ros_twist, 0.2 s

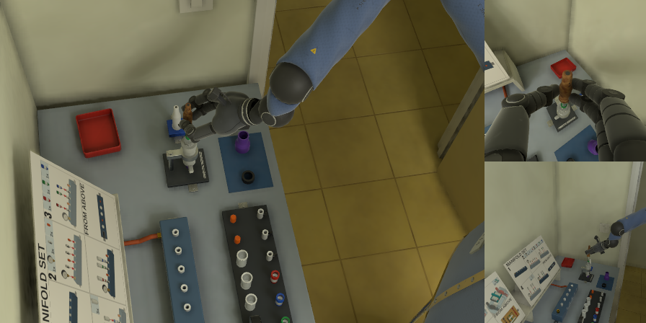R 851 -101 1052, 77 7 -63, 9 -100 -1, 14, tips 0 -20 176, 15 16 178, -15 18 178. Base. Camera 364 720 2558, 19 -45 -87, -88 -47 5

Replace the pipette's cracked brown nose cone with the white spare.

twist: {linear: {x: 0.128, y: 0.020, z: 0.086}, angular: {x: 1.00, y: 0.26, z: -1.05}}
gripper: {position: 0.000}
thumb: {thumb_x: 0.000, thumb_y: 0.000, thumb_z: 0.000}
index: {index_x: 0.000, index_y: 0.000, index_z: 0.000}
middle: {middle_x: 0.000, middle_y: 0.000, middle_z: 0.000}
cmd_vel: {linear: {x: 0.000, y: 0.000}, angular: {z: 0.00}}
